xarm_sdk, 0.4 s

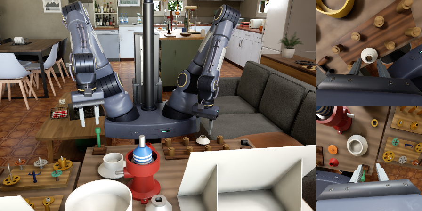R 362 -260 203, 0 0 -100, 27 -96 0, 40. L 239 227 77, -1 0 -100, -59 -80 0, 45. Base. Camera 1280 -121 614, -93 12 -36, 13 99 0
right.set_servo_cartesian([362.0, -259.9, 203.0, -179.9, 0.2, 15.6])
right.set_gripper_position(313)
left.set_servo_cartesian([238.8, 226.9, 77.4, 180.0, 0.4, -36.5])
left.set_gripper_position(351)
base.move(0.0, 0.0, 0.0)

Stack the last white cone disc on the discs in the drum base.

right.set_servo_cartesian([362.3, -259.7, 203.0, -179.9, 0.2, 15.6])
left.set_servo_cartesian([238.7, 226.7, 74.4, 179.9, 0.4, -36.5])
base.move(0.2, 0.1, 0.0)
